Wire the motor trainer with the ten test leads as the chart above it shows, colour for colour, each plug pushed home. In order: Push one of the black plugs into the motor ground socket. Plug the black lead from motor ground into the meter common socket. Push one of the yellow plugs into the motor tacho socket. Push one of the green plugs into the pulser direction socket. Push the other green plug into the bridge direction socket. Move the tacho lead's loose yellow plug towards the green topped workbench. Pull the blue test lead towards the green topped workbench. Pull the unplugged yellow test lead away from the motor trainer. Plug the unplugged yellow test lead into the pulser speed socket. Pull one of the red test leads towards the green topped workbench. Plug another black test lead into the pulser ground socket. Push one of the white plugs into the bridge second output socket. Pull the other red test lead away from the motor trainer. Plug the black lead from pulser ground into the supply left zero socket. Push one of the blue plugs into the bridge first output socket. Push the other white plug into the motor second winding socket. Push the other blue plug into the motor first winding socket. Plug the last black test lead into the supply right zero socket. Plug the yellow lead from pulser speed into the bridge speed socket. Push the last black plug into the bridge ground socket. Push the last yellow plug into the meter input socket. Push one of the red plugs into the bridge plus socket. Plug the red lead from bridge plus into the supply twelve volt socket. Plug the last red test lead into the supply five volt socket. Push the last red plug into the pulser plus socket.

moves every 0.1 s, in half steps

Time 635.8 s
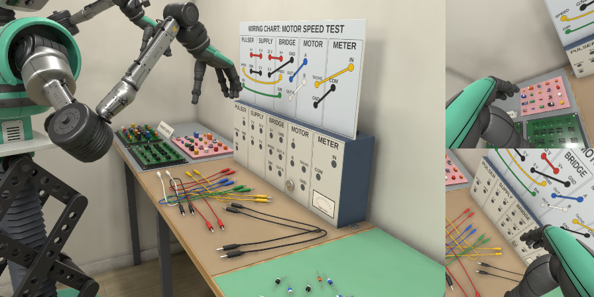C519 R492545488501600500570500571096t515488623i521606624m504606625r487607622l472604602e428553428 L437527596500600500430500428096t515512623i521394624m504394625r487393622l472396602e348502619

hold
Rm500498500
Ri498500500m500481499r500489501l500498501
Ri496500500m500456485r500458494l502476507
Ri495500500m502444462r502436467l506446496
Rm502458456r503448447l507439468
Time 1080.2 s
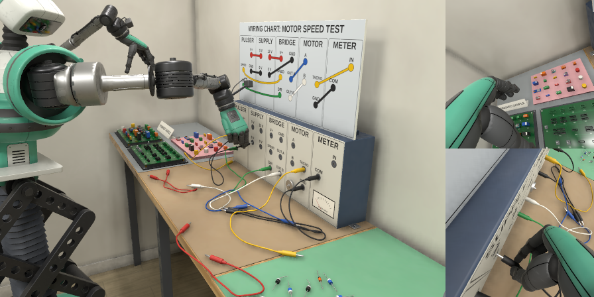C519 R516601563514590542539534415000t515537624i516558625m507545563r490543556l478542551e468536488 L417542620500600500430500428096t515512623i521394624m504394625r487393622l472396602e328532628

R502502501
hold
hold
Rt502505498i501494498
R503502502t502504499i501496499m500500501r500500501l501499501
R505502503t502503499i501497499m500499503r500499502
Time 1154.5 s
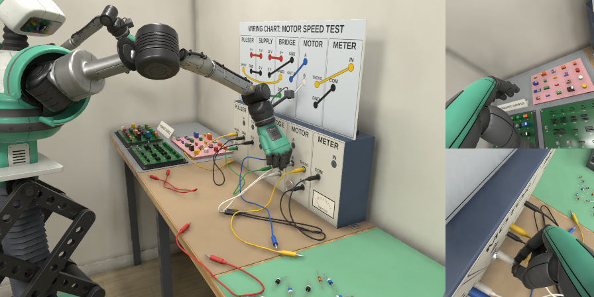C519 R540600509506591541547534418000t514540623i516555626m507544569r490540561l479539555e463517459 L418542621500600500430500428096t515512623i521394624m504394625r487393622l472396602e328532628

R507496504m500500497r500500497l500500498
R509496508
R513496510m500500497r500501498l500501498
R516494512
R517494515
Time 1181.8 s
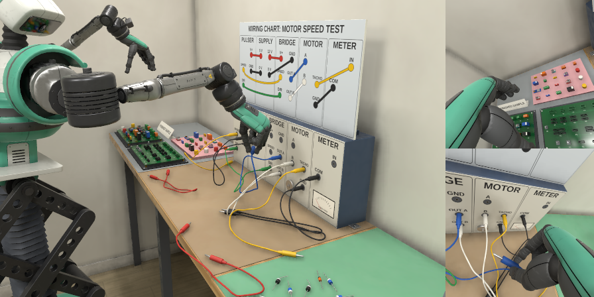C519 R519581488494597522597511479000t516536624i516557626m507545562r490543556l478542551e439534420 L417542621500600500430500428096t515512623i521394624m504394625r487393622l472396602e328532628

R509496520506538506500
R510496518503538507500
R510496518505538508500
R510494518505538508500
R509496517505538508500
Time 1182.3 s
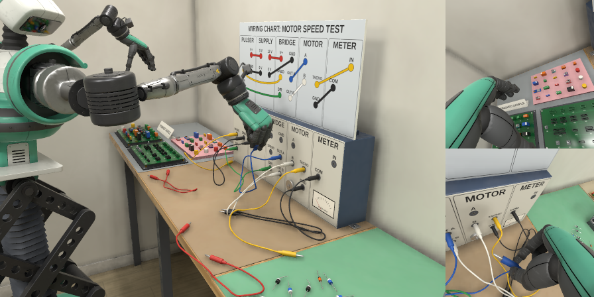C519 R521580492496596528586517451000t516536624i516557626m507545562r490543556l478542551e447535426 L417542621500600500430500428096t515512623i521394624m504394625r487393622l472396602e328532628

R509498520503538507500
R510502518505538508500
R512508519508538507500
R512516519508538507500
R514522520508538507500
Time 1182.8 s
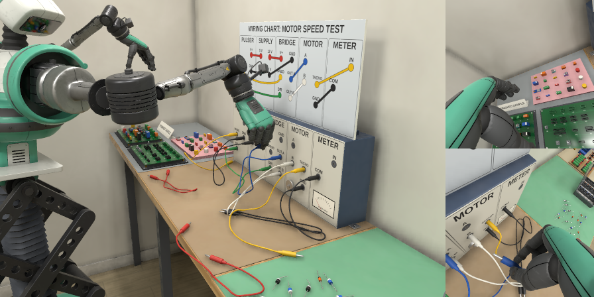C519 R525581497501594534561526425000t516536624i516557626m507545562r490543556l478542551e454537435 L417542621500600500430500428096t515512623i521394624m504394625r487393622l472396602e328532628

R514524520508536507500
R515524518510536506500
R513522517510534506500
R507514511505524503500
hold
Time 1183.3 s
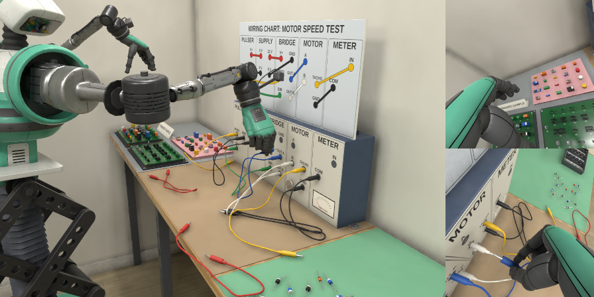C519 R528587502507591540535535413000t516536624i516557626m507545562r490543556l478542551e459539442 L418542621500600500430500428096t515512623i521394624m504394625r487393622l472396602e328532628

R500500500500502500500
hold
hold
R515498506500498500500
R530498513
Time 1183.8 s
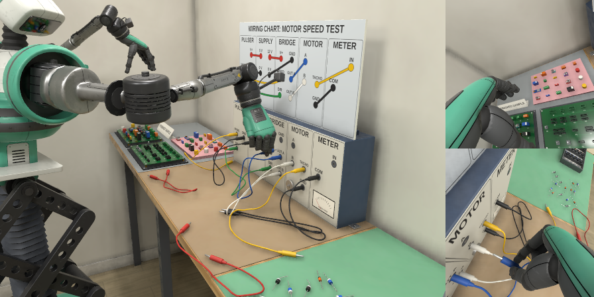C519 R529587502507592540534535413000t516536624i516557626m507545562r490543556l478542551e460539443 L417542620500600500430500428096t515512623i521394624m504394625r487393622l472396602e328532628

R537496515
R538498514
R534498513499498497500
R530498513
R522498511e510494522
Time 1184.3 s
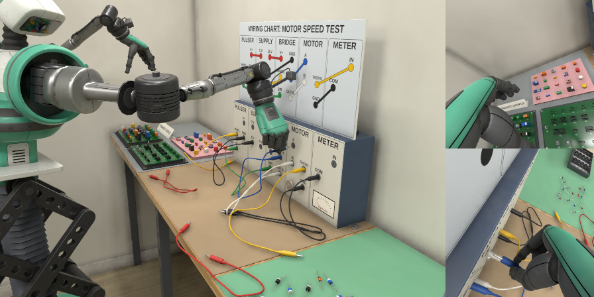C519 R538587506507592540536535413000t516536624i516557626m507545562r490543556l478542551e463540452 L417542621500600500430500428096t515512623i521394624m504394625r487393622l472396602e328532628

R516498508
hold
hold
hold
hold
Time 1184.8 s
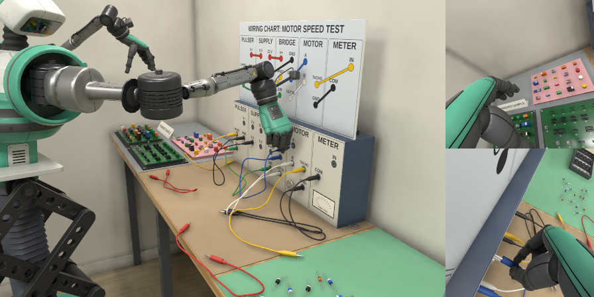C519 R540587507507592540536535413000t516536624i516557626m507545562r490543556l478542551e464539454 L417542621500600500430500428096t515512623i521394624m504394625r487393622l472396602e328532628

R503500499
R506498501
R503500502502500497500
R501502503505500491500
R498504503505500487500
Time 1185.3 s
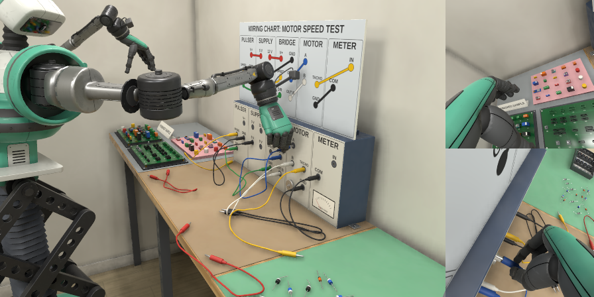C519 R541587507509591540536535414000t515536624i516557626m507545562r490543556l478542551e464539453 L417542621500600500430500428096t515512623i521394624m504394625r487393622l472396602e328532628

R498506503505498487500
hold
hold
hold
Rt501509497i501491496
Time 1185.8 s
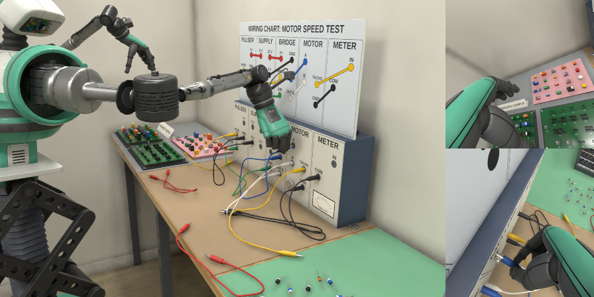C519 R541588508515589543540534415000t516536624i516557626m507545562r490543556l478542551e463539450 L417542621500600500430500428096t515512623i521394624m504394625r487393622l472396602e328532628

R503500502t501507498i501493497m500500501r500500501
Rt501505498i501494498m500499502r500499502l501499501
R505500503t501504499i501494499m500499503r500499503l501499502
R507500504i501495499m500499504r500499503l501499503
R509502505t502504499m500500504r500499503l500499503
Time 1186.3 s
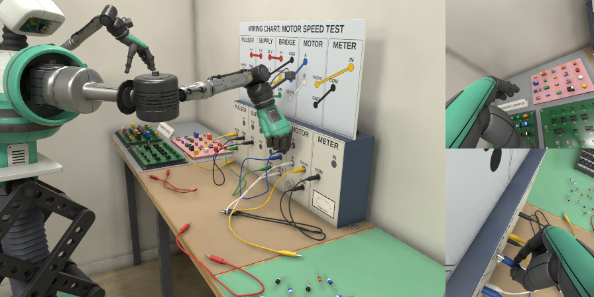C519 R542588508515589543539535415000t514536624i516558626m507544566r490542559l479541553e463540451 L417542620500600500430500428096t515512623i521394624m504394625r487393622l472396602e328532628

Rt502503499r500499503l500499503
Ri500496499m499500503
R501500503r500500502
Rl500500501
Rt502503500m500500501
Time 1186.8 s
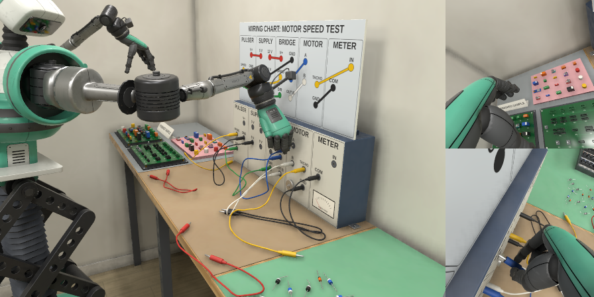C519 R542588508515589543540534415001t514535624i516558627m506544570r490541562l478540556e463540451 L417542620500600500430500428096t515512623i521394624m504394625r487393622l472396602e328532628

Rm500500501r500500501
R503502502l501500501
Rm500500501
R502502504
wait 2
R501502503
hold
R502502504
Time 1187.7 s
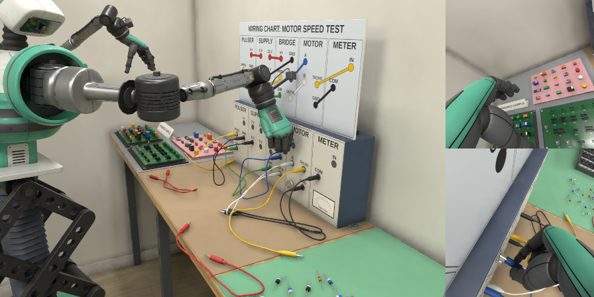C519 R542588508515589543540534415001t515535625i516558627m506544571r490541563l479540557e463540451 L417542620500600500430500428096t515512623i521394624m504394625r487393622l472396602e328532628

hold
hold
R501502503
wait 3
R501502503
hold
R502504504
hold
R501502503
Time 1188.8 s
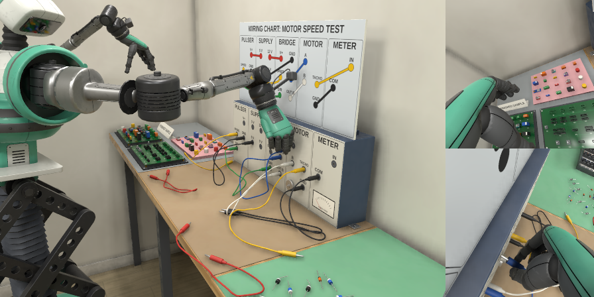C519 R543588509515589543540535415001t515535625i516558627m506544571r490541563l479540557e464540452 L417542620500600500430500428096t515512623i521394624m504394625r487393622l472396602e328532628

hold
hold
hold
R500496500499500502500t501505498i501495498
R501494498498498503500t501506498i501494498m500500499
R502490497496498507500m500500498r500500499l500500499
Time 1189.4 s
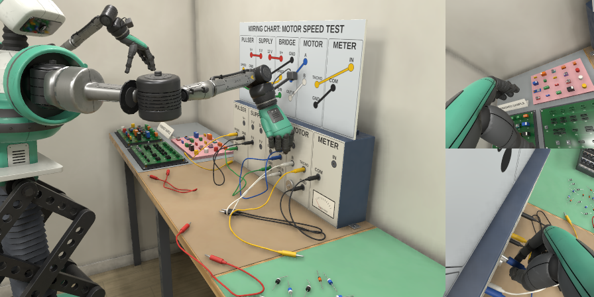C519 R543588509513590542540534415001t515535624i516558626m506544571r490541563l479540557e464540453 L417542621500600500430500428096t515512623i521394624m504394625r487393622l472396602e328532628

R503486495496498507500r500500498l500500498
R503484495496498507500m500500498
R505486496497496505500
R504490498498498503500
R503492499
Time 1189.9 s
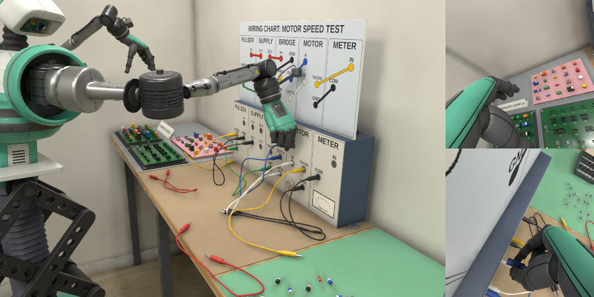C519 R543585508507591540540534415000t515536624i516558626m506544569r490541561l479540555e465539455 L417542621500600500430500428096t515512623i521394624m504394625r487393622l472396602e328532628

hold
hold
hold
R501498498t501504499
R501496498i501495499
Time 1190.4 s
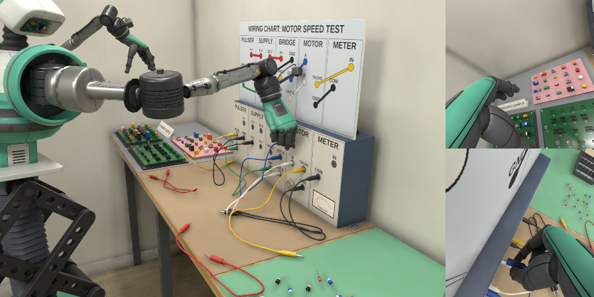C519 R543584508507591540539534415000t515536624i516558626m506544569r490541561l479540555e465539456 L417542621500600500430500428096t515512623i521394624m504394625r487393622l472396602e328532628

R503496499t501503499m500500501l500500501
R504496500i501496499r500500501
R506496501
Rm500500501
R503498502r500500501l500500501
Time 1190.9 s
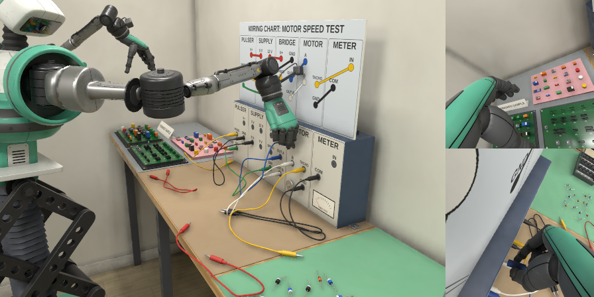C519 R544584508507591540539534415001t515535624i516558626m506544570r490541562l478539556e465539456 L417542621500600500430500428096t515512623i521394624m504394625r487393622l472396602e328532628

Ri500496499m500499501
hold
Rm500500501
Rt502506499i501494498r500500501
R499502502500502500500t502515496i502485495r499500500
R499506502500506500500t504524491i505476490m500500497r499500498l501501498
R498508503499508502500t505529487i506471486r500500497
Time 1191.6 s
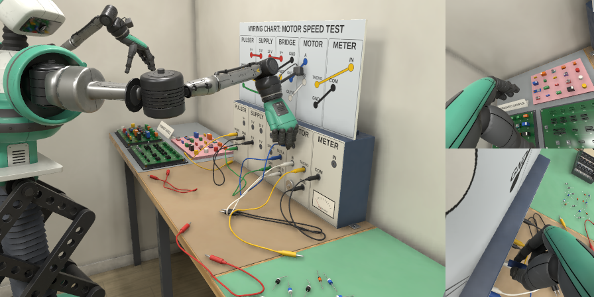C519 R544584508508591540538534414000t515536624i516557626m506544571r490541563l478540557e465539457 L417542621500600500430500428096t515512623i521394624m504394625r487393622l472396602e328532628

R500508504499506502500m500500497l501501498
R501506505500506500500t505529487i506471486m500500497r500501497l500501498
R504506505m500500497l500500498
R509504505t505528487m500500497r500501497l500500498
R510502506
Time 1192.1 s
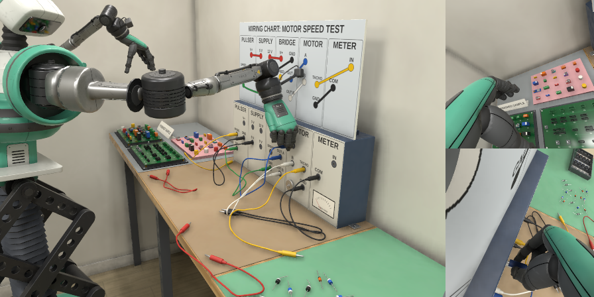C519 R545586508510592539534534412000t513537624i516557626m506544566r490542558l478541553e466539458 L417542620500600500430500428096t515512623i521394624m504394625r487393622l472396602e328532628

R511502509m500500497r500501498l500501498
R509502508
R509504508
R505504508
R503504507t508527488m500501499r500501499
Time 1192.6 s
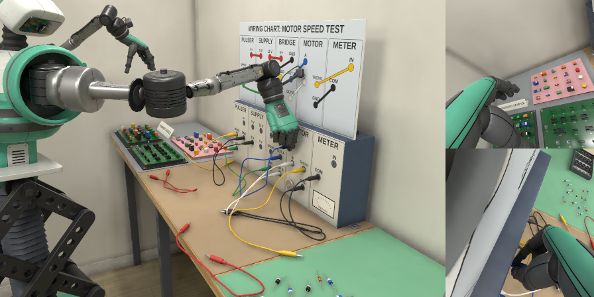C519 R546586509510592539534534412000t513538624i516558626m506544563r490543557l478542551e466539460 L417542620500600500430500428096t515512623i521394624m504394625r487393622l472396602e328532628

hold
hold
R501502503t505521491i504477490
R499504502502498501500t501507498i501492498
R492504498502494501500t500499500i499500500
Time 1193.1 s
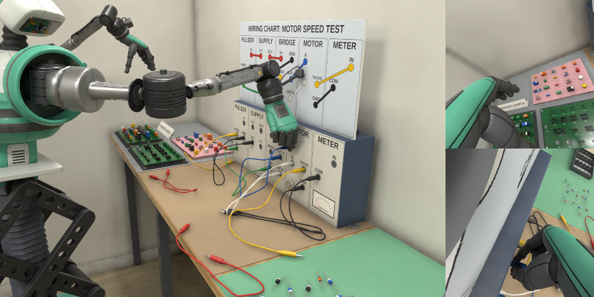C519 R545586509510591540534534412000t514537624i517558627m506545562r490543556l478542551e466539459 L417542620500600500430500428096t515512623i521394624m504394625r487393622l472396602e328532628

R484502495501488498500t499499500i499501500
R477502488501486498500t499498500i499501500
R476500486501486498500t499498499i500502499
R479498488501488498500t499497500i499503499
R485498494501492498500
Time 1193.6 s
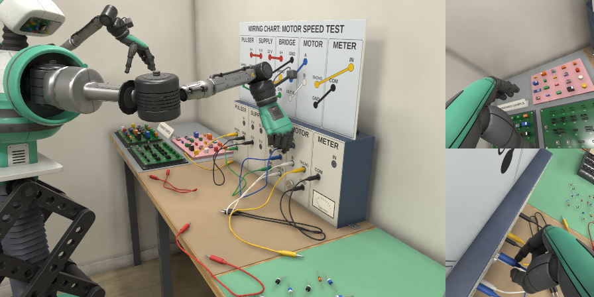C519 R541587507507591541544534417004t514534624i515561626m506545562r490543556l478542551e463540451 L417542621500600500430500428096t515512623i521394624m504394625r487393622l472396602e328532628

R492500498t500499500m500499503r500498502l500499501
R498500499500498500500t501500500i500500499m500498504r500499504l500500503
Ri500499500m500499507r500498506l500499503
Rm500500504r500499503l501497504
Rt501502500i500498500m500500508r500498506l501498506
